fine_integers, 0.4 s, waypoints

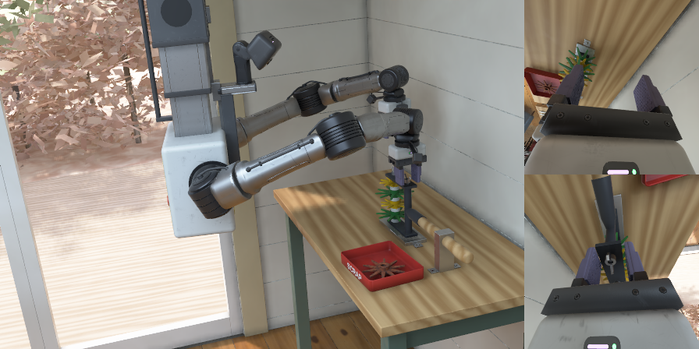R 600 -100 196, 0 0 -100, -98 -18 0, 40. L 632 144 268, 0 -1 -100, 93 38 0, 80. Base. Camera 112 -1828 868, 4 94 -33, 99 -7 -10
59967,-9987,19590,-24138,20088,36,3971,63190,14389,26822,17469,26034,-54,8031,0,0,0

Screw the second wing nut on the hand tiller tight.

57987,-12558,19609,-24662,19431,30,3971,63200,14372,26829,17470,26036,-52,8031,8,3,1
